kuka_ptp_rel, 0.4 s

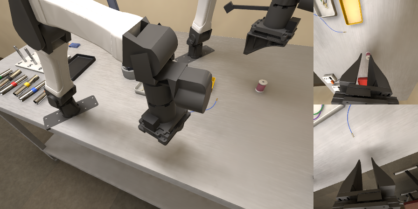R joints 31 27 78 72 90 101, 390 -50 89, 3 3 -100, 94 34 4, 30. L joints 1 10 86 85 89 16, 327 278 158, -1 -2 -100, -25 97 -1, 22. Camera 619 -213 478, -61 30 -74, 52 85 -9

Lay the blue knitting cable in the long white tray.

R: PTP_REL {A1 -8.00, A2 -1.05, A3 -2.19, A4 2.36, A5 -0.01, A6 0.05}
L: PTP_REL {A1 16.18, A2 2.92, A3 7.71, A4 -8.73, A5 0.17, A6 -22.85}
L: GRIP(22.0)
